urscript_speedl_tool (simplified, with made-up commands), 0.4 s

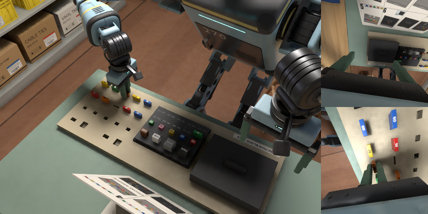R -151 781 733, 0 100 0, -52 0 -85, 14. L 210 534 327, 0 100 0, -79 0 62, 110. Camera 819, -2 76 64, 100 3 0

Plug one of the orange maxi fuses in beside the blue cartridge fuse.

right: speedl(in_tool([0.000, 0.000, 0.003, 0.00, 0.00, 0.00]), a=5)
right: rq_move(255)
left: speedl(in_tool([0.000, 0.000, 0.000, 0.00, 0.00, 0.00]), a=5)
left: rq_move(0)
